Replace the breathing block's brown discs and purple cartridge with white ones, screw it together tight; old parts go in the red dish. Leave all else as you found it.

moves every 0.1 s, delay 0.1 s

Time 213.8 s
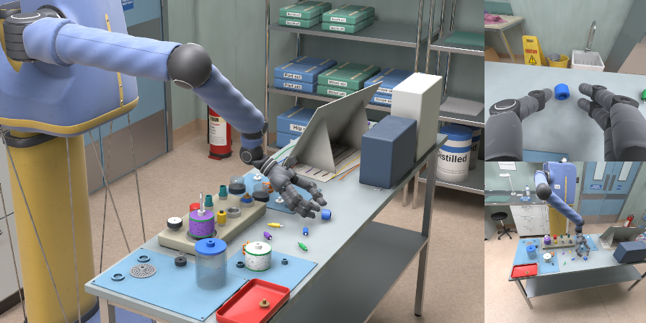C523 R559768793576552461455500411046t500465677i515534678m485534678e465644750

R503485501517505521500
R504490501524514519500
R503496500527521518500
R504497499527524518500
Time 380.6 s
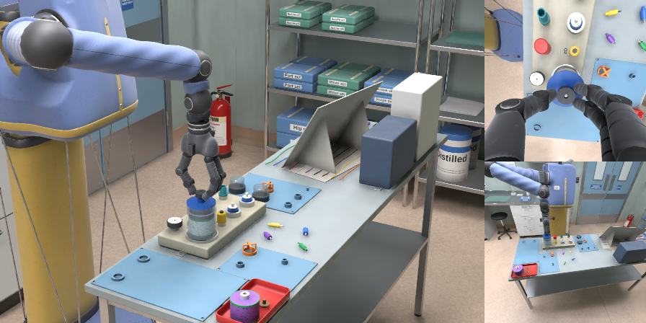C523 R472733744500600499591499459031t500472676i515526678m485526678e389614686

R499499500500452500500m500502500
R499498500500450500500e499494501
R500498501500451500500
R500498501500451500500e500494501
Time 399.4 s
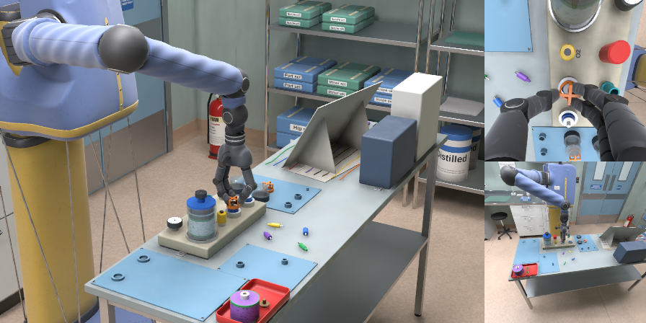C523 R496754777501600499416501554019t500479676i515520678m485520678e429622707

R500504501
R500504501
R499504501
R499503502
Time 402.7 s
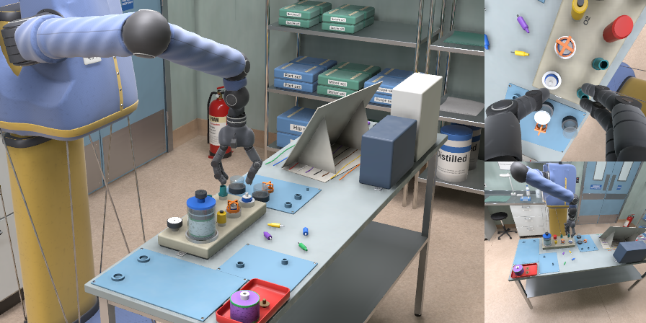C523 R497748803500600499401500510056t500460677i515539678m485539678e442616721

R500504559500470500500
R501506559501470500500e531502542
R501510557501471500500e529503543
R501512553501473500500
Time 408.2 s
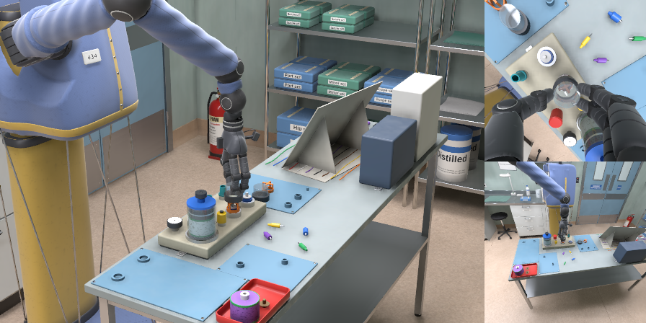C523 R495744779501600499538499408039t500469676i515530678m485531678e431592720

hold
hold
R500499502
hold
R500500502
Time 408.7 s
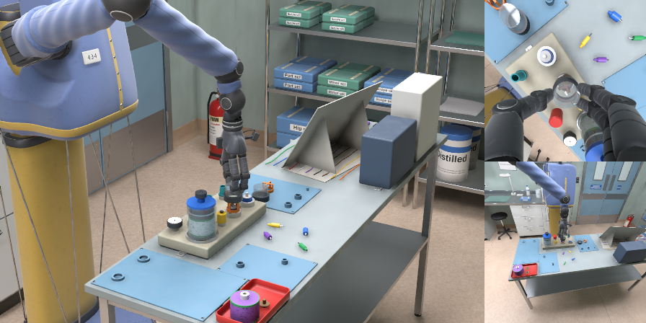C523 R495744779501600499538499408039t500469676i515530678m485531678e431592720

R500502502
R499503502
R499503501
R499503501
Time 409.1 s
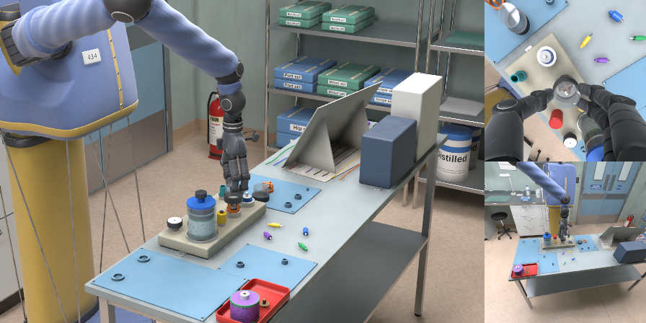C523 R495745779501600499538499408039t500469676i515530678m485531678e431593720

R500503502
R500504502
R499505502
R499505502
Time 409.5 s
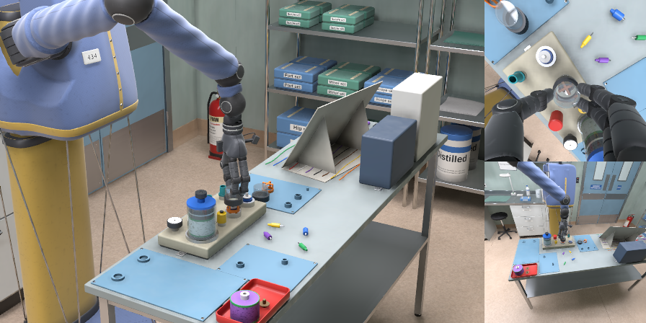C523 R495747779501600499538499408039t500469676i515530678m485531678e432595720

R500504501
R500504501
R500504501
R500504502
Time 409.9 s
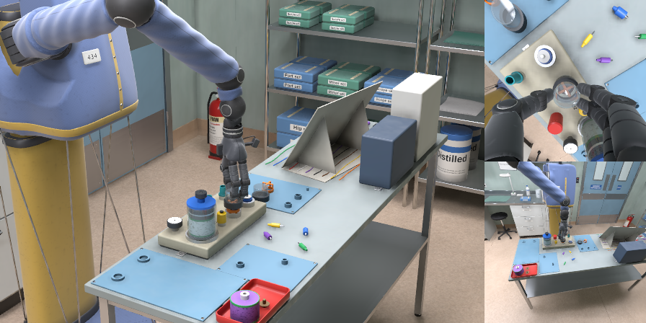C523 R495750779500600499538499408039t500469676i515530678m485531678e433596720

R500504501
R499505501
R499505501e499514493
R499504502e498519490
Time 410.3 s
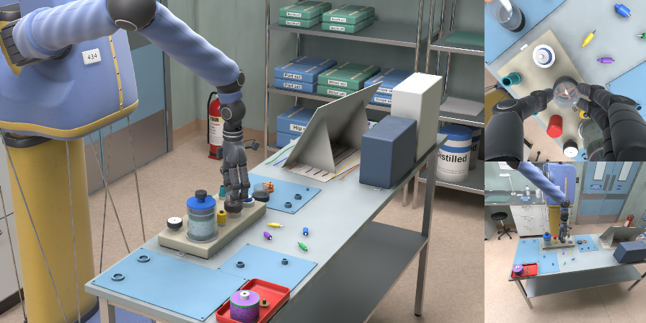C523 R495752779501600499538499408039t500469676i515530678m485531678e434598720

R499504502e498519490
R500504501
R500505502
hold
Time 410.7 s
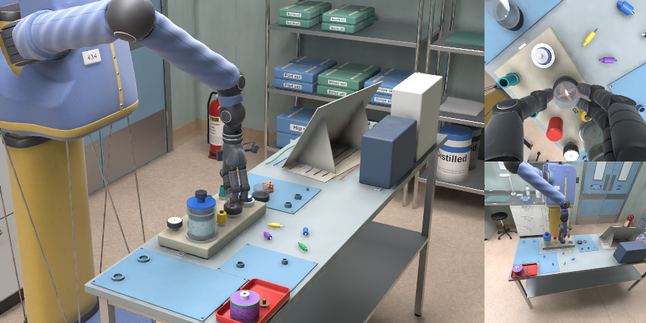C523 R495754779501600499538499408039t500469676i515530678m485531678e433604717

R500498502
R500499501
hold
hold
hold
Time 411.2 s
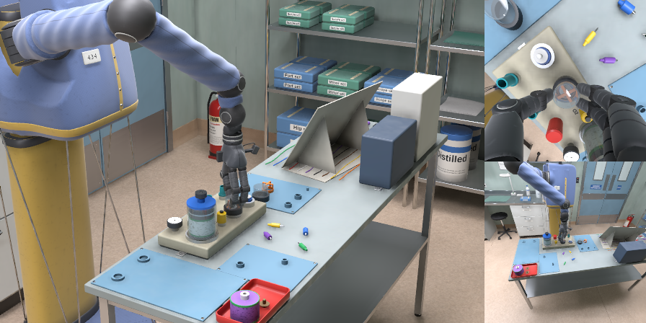C523 R495755779501600499538499408039t500469676i515530678m485531678e433605717

hold
R500499501500521500500
R500499501500541500500
R500499501500551500500
R500499501500552500500e496516491
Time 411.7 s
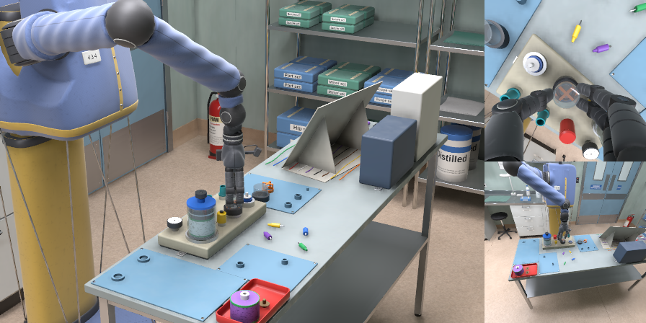C523 R495755779500600499502499400039t500469676i515530678m485531678e433608715

R500499501500552500500
R500499501500551500500
R500499501500551500500
R500499501500551500500e496517492
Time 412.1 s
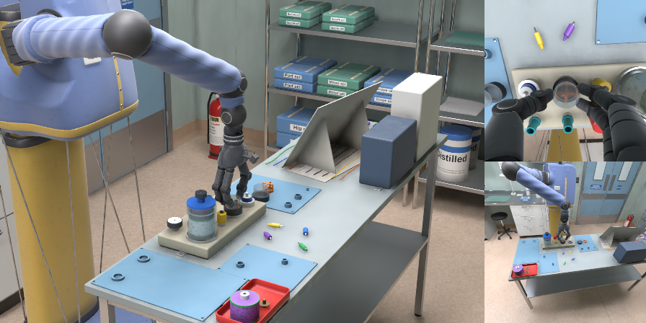C523 R495755779500600499434499425039t500469676i515530678m485531678e431614711

R500499501500552500500
R500499501500552500500e496516493
R499499501500552500500
R499499501499551500500
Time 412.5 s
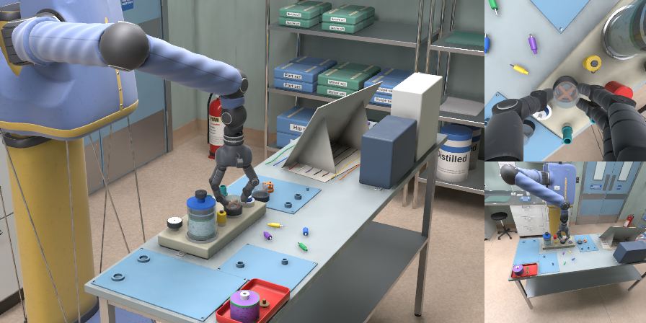C523 R495755778500600500401500490039t500469676i515530678m485531678e429620708

R499499501499551500500e497515495
R499499502499551500500
R499499502500552500500e497514496
R499499502500552499500
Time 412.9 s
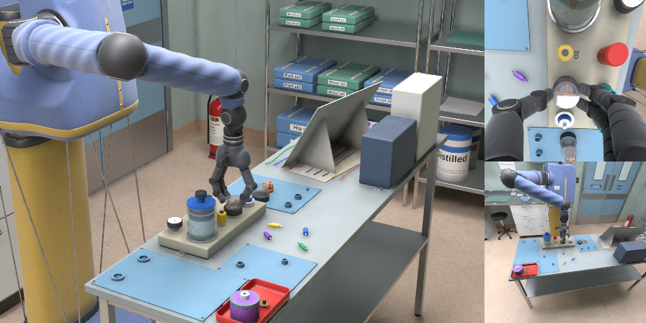C523 R495755778500600499419501559039t500469676i515530678m485531678e428626706

R499499502500552499500
R500499502500551500500e497514496
R500499502500551501500
R500499503499551500500
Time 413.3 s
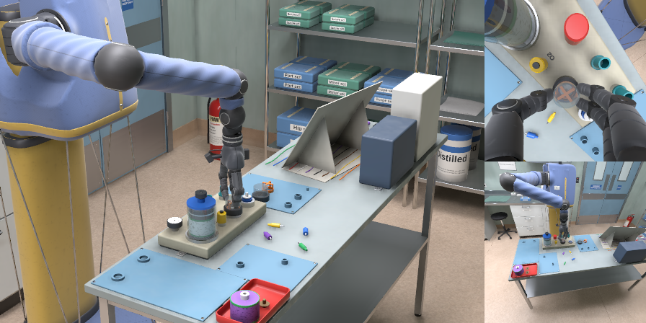C523 R494755778500600500481500598039t500469676i515530678m485531678e426632704

R500499503499552500500e497513496
R500499502500551500500
R500499502500550500500e497511497
R500499503500549500500
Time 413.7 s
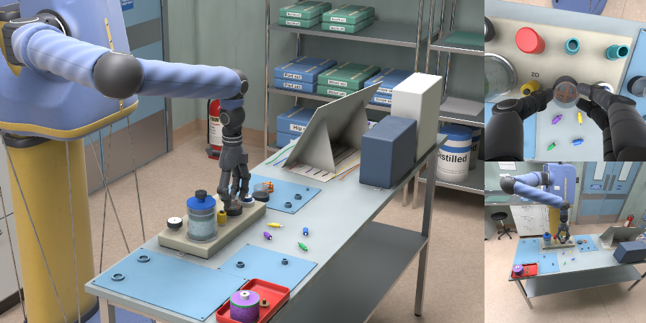C523 R494755778500600500552500586039t500469676i515530678m485531678e426637703

R500499503500549500500
R501499503500549500500e498511498
R501499503499549500500
R501499503499549500500
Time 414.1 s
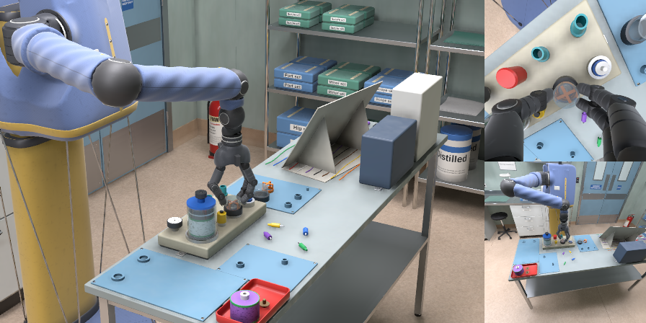C523 R494755778500600500595500532039t500469676i515530678m485530678e425641702

R501499503500549500500
R501499502500543500500e499508499
R501499502500526500500
hold
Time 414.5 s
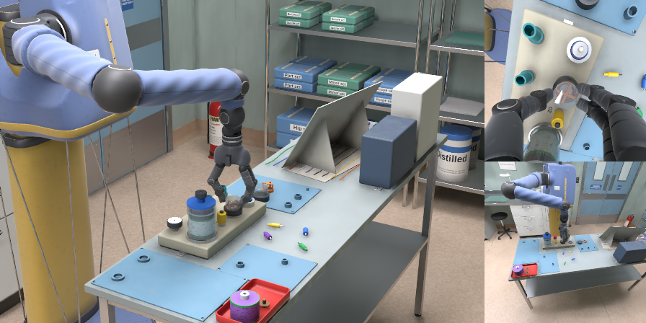C523 R494755779500600499595499469039t500469676i515529678m485530678e425646702

hold
R500499501500500500500
hold
hold
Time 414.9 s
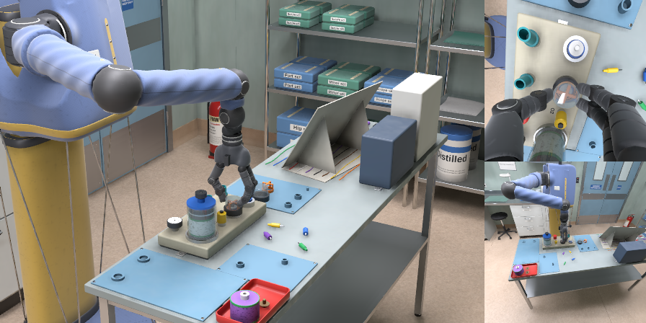C523 R494755779500600499594499465039t500469676i515529678m485530678e425646702

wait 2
R500499502500498500500t500511497i500492498m500491498e501496500
R500499502500496500500t500499500i500499500m500499500e501490500
R501499502500496500500t500498500i500501500m500501500e501488500
R500499502500493500500t500498500i500503500m500503500e503488500
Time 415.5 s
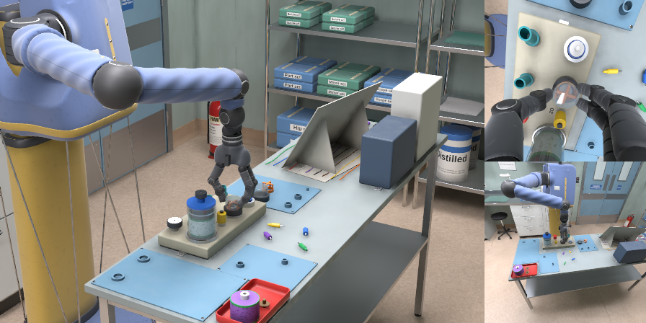C523 R494755779501600499595499468041t500467676i515530678m485531678e425643702

R500499501500477500500t500497500i500504500m500504500
R500499500500460500500m500504500e500489500
R500499501500451500500m500502500
R499498501500449500500i500501500
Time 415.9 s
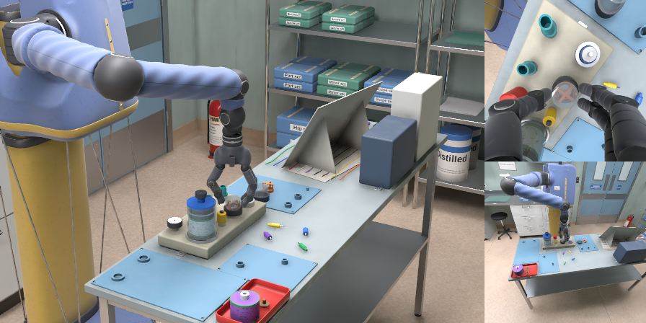C523 R494756778501600499600499506048t500464677i515534678m485535678e426639703

R499499501500449500500i500501500e501490502
R500498500500449500500i500501500
R500498500500449500500t500499500
R500498500500449500500i500501500e502489503
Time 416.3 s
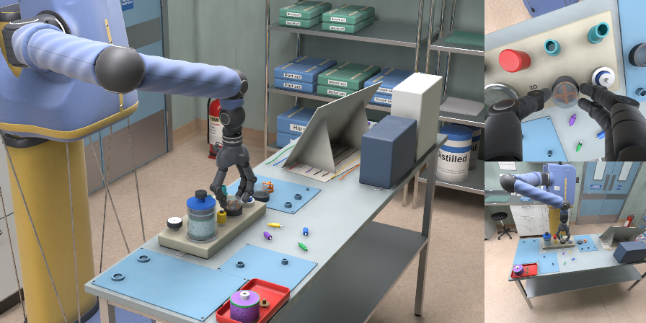C523 R494755778500600499570500572049t500464677i515535678m485535678e426634704

R500499501500449500500m500501500
R500499501500449500500e502488503
R500500501500449500500
R501498501500448500500e502487503
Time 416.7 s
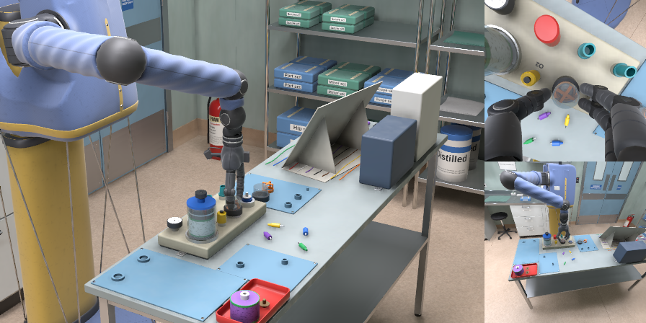C523 R494756778500600499503501600050t500463677i515535678m485536678e427629705

R500498502500450500500
R500498502500453500500
R500499502500454500500e500499500
R500499502500452499500
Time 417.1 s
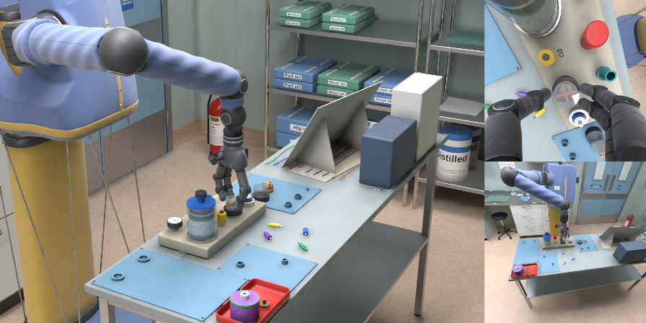C523 R495755778500600499438501578050t500463677i515535678m485536678e429623707

R500499502500450500500
R500498502500450500500e503487505
R500498502500449500500
R500498502500449499500
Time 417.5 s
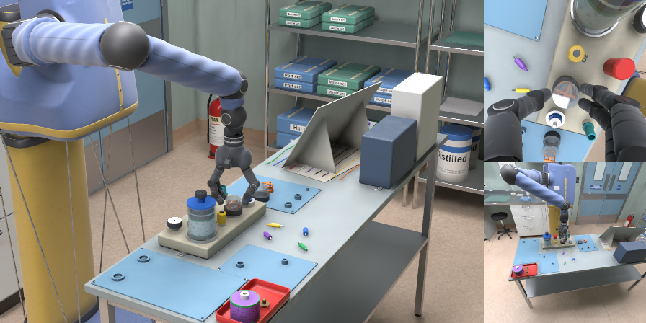C523 R495755778500600499402500518050t500463677i515535678m485536678e430620709

R499499502500449500500e503487506
R499499502500449500500
R499499502500449500500
R499499502500449500500e503485507
